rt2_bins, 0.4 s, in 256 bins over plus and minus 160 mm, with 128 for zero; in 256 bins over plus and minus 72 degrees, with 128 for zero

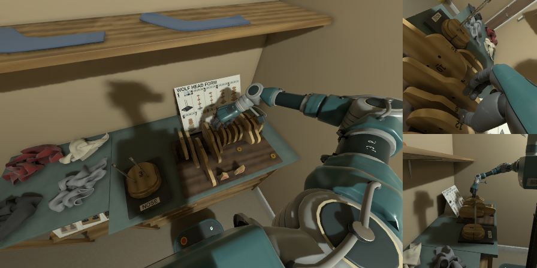R 498 -271 197, 20 13 -97, 0 99 13, 23, tips 15 28 124, 24 66 126, 6 66 125, -10 40 67, -22 39 59. Base. Head -20 53. Camera 122 -32 719, 56 -20 -80, -34 -94 0

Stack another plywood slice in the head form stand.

0 128 128 128 128 128 128 193 128 128 128 128 128 128 128 128 128 128 128 128 128 128 128 128 80 128 128 128
